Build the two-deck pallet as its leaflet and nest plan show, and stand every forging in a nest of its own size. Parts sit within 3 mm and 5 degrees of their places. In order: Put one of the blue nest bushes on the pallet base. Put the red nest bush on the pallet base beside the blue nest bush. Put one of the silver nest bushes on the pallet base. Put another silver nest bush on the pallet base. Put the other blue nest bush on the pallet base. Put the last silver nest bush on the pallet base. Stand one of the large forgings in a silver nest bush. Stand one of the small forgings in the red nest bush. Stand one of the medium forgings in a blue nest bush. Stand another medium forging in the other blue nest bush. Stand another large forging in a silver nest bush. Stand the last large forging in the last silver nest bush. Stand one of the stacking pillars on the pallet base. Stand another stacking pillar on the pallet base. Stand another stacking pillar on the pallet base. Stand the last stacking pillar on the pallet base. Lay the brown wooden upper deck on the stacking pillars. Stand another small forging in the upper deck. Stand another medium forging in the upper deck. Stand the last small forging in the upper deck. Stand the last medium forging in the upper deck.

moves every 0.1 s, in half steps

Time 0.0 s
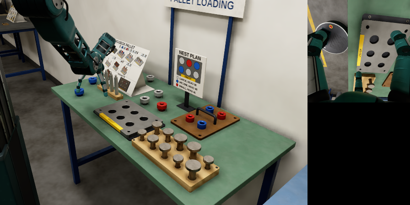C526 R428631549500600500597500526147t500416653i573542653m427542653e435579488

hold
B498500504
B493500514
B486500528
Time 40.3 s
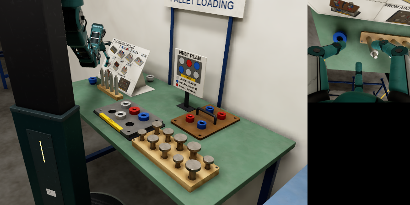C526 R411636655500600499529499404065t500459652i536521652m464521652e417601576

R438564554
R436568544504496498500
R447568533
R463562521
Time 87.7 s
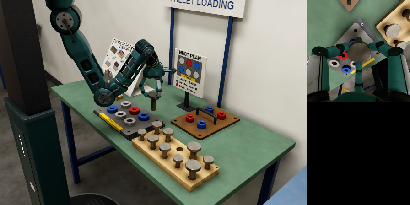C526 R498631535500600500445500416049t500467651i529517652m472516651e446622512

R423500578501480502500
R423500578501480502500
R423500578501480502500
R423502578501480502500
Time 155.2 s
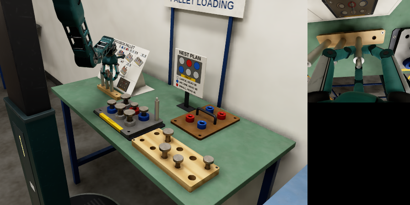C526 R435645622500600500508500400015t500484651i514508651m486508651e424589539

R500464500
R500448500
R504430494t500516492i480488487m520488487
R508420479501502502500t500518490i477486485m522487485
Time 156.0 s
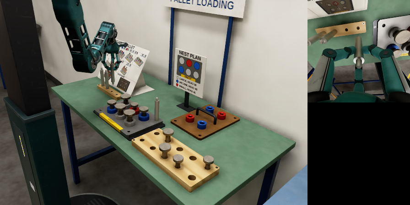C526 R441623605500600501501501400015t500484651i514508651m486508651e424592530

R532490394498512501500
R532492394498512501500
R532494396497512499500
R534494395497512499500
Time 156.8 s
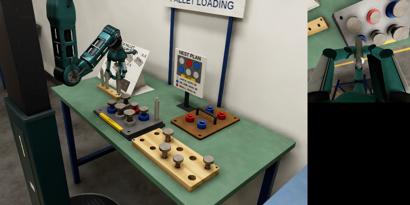C526 R456621560500600502484502401015t500484651i514508651m486508651e413595502

R532494396498512501500
R532494396498510501500
R532494396497510499500
R532492396497512499500i476485482m525485482
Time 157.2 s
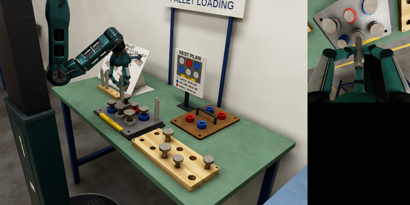C526 R463619538500600501476501403015t500484651i514508651m486508651e404594502

R535496397498512501500i476485482m525485482
R535502397498512501500i476485482m524485482
R533520402497510499500i476484482m524485482
R527546413497508499500i476484483m524485482
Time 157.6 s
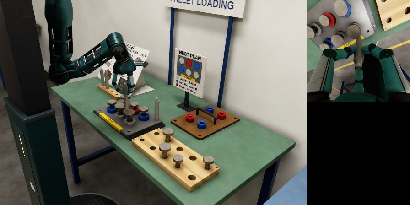C526 R470622517500600501468501405015t500484651i514508651m486508651e405594508

R521564434498508501500i476484483m524485483
R513572459i476484483m524485483
R504564481i476484482m524485482
R501550493i476484482m524485482
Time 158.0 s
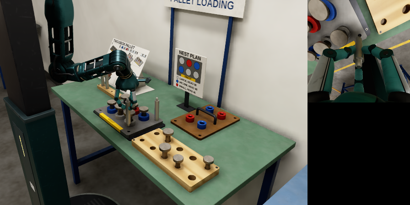C526 R472636509500600501466501406015t500484651i514508651m486508651e405594510

R501530497i476484482m524485482
R499512498i476484483m524485483
Ri476484483m524485483
Ri476484482m524484482
Ri476484482m524484482
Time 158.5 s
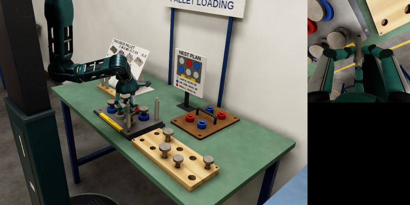C526 R472639509500600501465501406015t500484651i514508651m486508651e404594511

R500500500i476484483m524484482
R502506499i476484483m524484482
R502512499i476484483m524484482
R502514499i476484482m524484482
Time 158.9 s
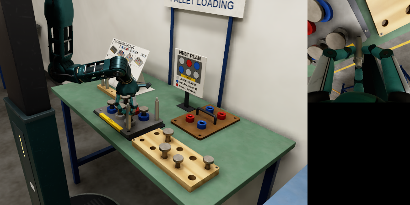C526 R472641509500600501465501406015t500484651i514508651m486508651e404594511

R499516498i476484482m524484482
R497520499i476484483m524484482
R498518501i476484483m524484482
R500514500i476484483m524484482
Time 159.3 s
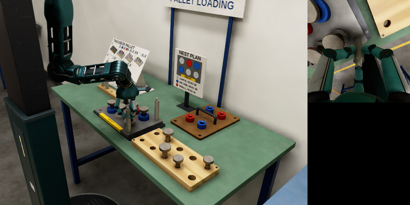C526 R472645509500600501465501406015t500484651i514508651m486508651e403594511

R500506500i476484483m524484482
R500502500i476484483m524484482
R500500500i477484483m524484482
Ri477484483m524484482
Ri477483483m524484482
R500502500t500510495i487491492m513491492
R500500500t500499500i499500500m501500500
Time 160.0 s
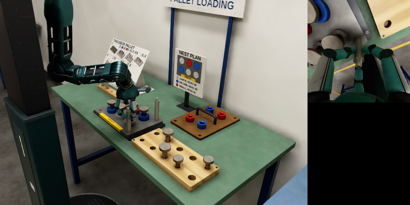C526 R472646509500600501465501406016t500484651i514508651m486508651e403594511

R500498500i501500500m499500500
Rt500499500i501501500m499501500
R500492500t500499500i501501500m499501500
R500484500t500498500i502501500m498501500
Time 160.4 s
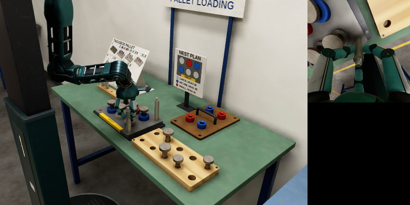C526 R472645509500600501465501406021t500481652i516509652m483510651e403594511

R500466500t500497499i502501499m498501499
R500444500498500501500t500498500i503501500m498501500
R497430512t500497501i503502501m497501501
R489428534500496500500t500497501
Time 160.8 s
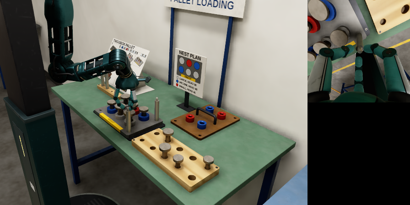C526 R472632511500600500466500406027t500478652i519511652m481511652e405594510

R478442560500492500500i502501501m498501501
R469468582500490500500
R464488597500490500500t500499500i501501500m498501500
R463498600503488501500m499501500
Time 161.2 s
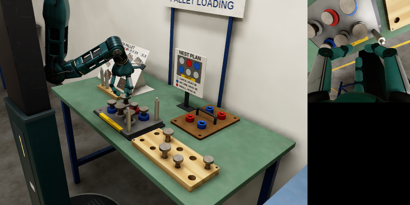C526 R465626529500600499473499404031t500476652i521512652m479512652e400593506

R464500601503488501500
R464502601503488501500
R464502601502488499500
R464504601502488499500
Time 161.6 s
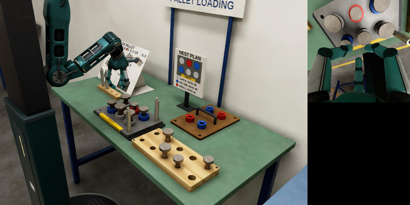C526 R457626550500600499482499402032t500476652i521512652m479512652e403593498

R464504601503488501500
R464502601503490501500
R466502601502490499500
R466502601502488499500
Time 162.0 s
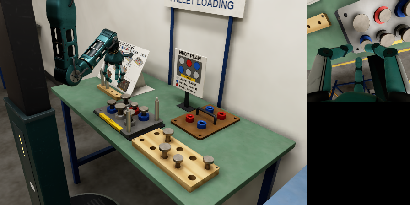C526 R449626571501600499490499401032t500476652i521512652m479512652e414595502

R465502603503488501500
R465502603501488502500
R464502601501488502500
R463502600503488501500
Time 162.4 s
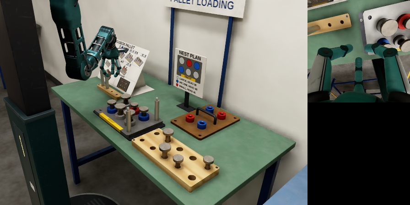C526 R441627593500600499499499400032t500476652i521512652m479512652e421595516

R463502600502488499500
R465500599502488499500
R464500601503488501500
R466502601503490501500
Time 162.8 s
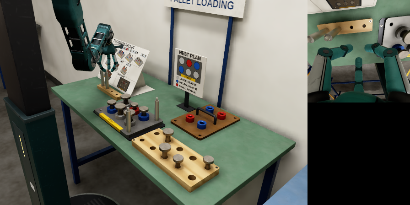C526 R433627614500600500507500400032t500476652i521512652m479512652e423591533

R469504593500490500500
R472504580500490500500
R477506563503492501500
R484510542503494501500
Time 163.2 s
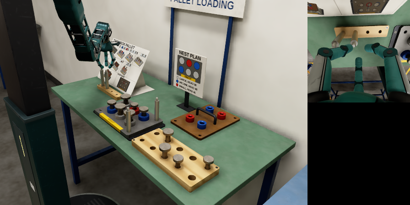C526 R427629630500600499514499401032t500475652i521512652m479512652e422584548

R493508523
R498504510
hold
hold
hold
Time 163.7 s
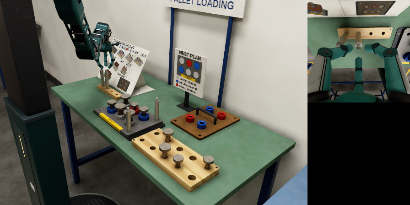C526 R427629632500600500515500401032t500475652i521512652m479512652e422583551

R500508500502500499500
R500516500
R499526498
R500532500
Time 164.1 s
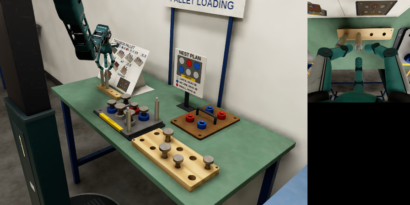C526 R427633632500600500515500401032t500475652i521512652m479512652e422584550

R500546500
R500554500
R500546500
R500530500
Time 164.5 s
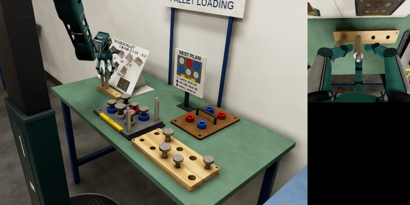C526 R427643632500600500515500401032t500475652i521512652m479512652e422584549

R500516500
R501510497
R500506500
R500502500
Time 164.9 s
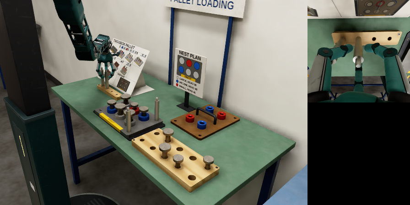C526 R427646632500600500515500401032t500475652i521512652m479512652e422584549

hold
hold
Rt500502500i498499500m502499500
Rt500507500i493496500m507496500
Rt500511500i490494500m510494500
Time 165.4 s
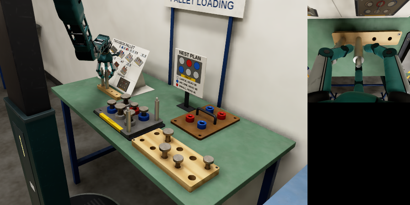C526 R427645632500600500515500401027t500478652i519511652m481511652e422584549

Rt500503499i496498498m504498498
Rt500509496i488493493m512493493
Rt500517490i478487485m521488485
R500498500t500522488i474485482m526485482
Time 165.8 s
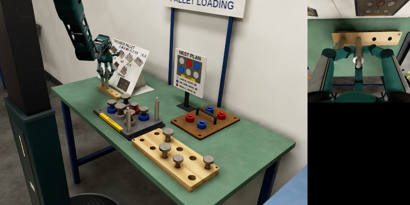C526 R427646632500600500515500401016t500483651i514508651m486508651e422584549

R500488500
R501476497
R510466489
R519464474
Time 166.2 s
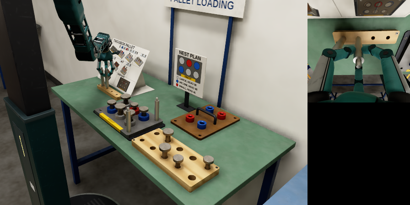C526 R427642632500600501515501401015t500484651i514508651m486508651e422584548

R534474454
R549484437
R559492426
R562494422
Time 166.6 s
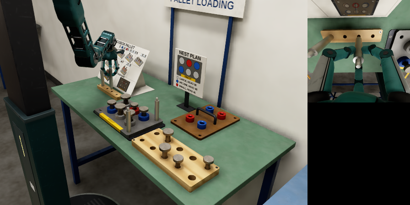C526 R437638619500600501515501401015t500484651i514508651m486508651e424589538

R562496418
R562496418498500501500
R563494420
R561494420
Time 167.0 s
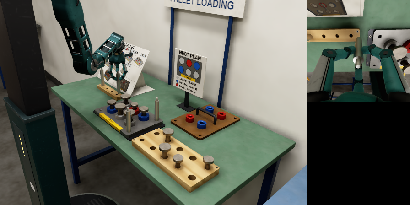C526 R450637602500600501515501401015t500484651i514508651m486508651e426593525

R553498428
R546500440
R534504459
R521508473
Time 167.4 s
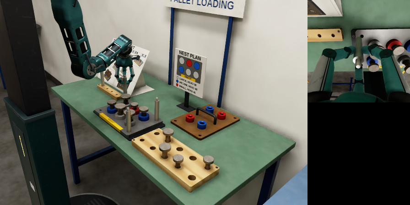C526 R461638589500600501515501401015t500484651i514508651m486508651e426594519

R510508487
Rm524485483
hold
hold
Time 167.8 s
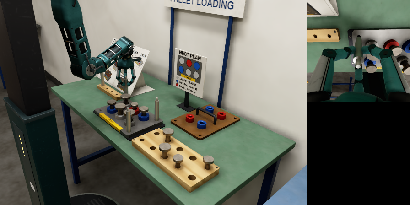C526 R462639587500600500515500401015t500484651i514508651m486508651e426594518

R501502502
R503510501
R503512501
R500514500
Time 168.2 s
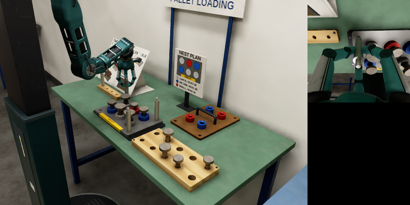C526 R462641588500600500515500401015t500484651i514508651m486508651e426594518

R500516500
R499520498
R499518498
R500510500t500521488i476485483m524485484
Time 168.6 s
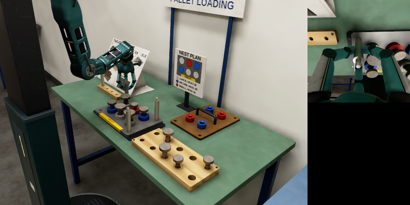C526 R462645588500600500515500401015t500484651i514508651m486508651e425594518

R500504500
hold
Ri476485483m524485484
Ri476485483m524485484
Rt500516491i481488488m518488488
Rt500506498i493496497m507496497
Rt500499500i501500500m499500500
R500498500t500499500
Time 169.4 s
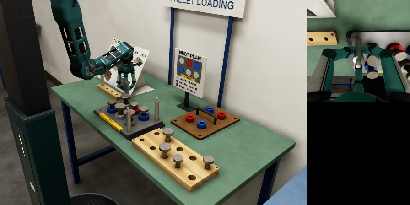C526 R462646588500600500515500401018t500482652i515508652m485509651e425594518

R500496500t500498500i501501500m499501500
R500488500i501501500m499501500
R500478500t500497499i503502499m497501499
R500458500
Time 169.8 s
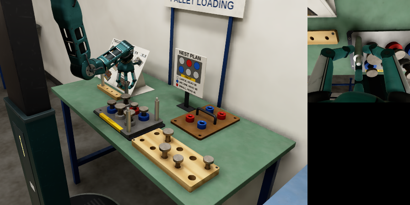C526 R462643588500600500515500401023t500480652i517510651m483510651e425594518

R497442503500498500500i502501500
R482440523t500499501i502501501m499501501
R464448547500496500500t500498501i502501501m498501501
R450468566500494500500t500498501i502501501m498501501
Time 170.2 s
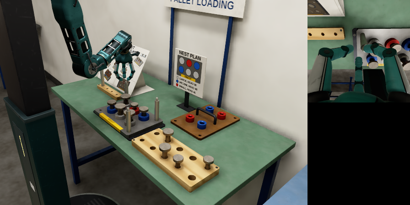C526 R458631592500600501516501401028t500477652i519511652m481511651e427593522

R441486574500494500500i502501501m498501501
R436494579500494500500
R438496578501494502500t500499500
R439496580501494502500
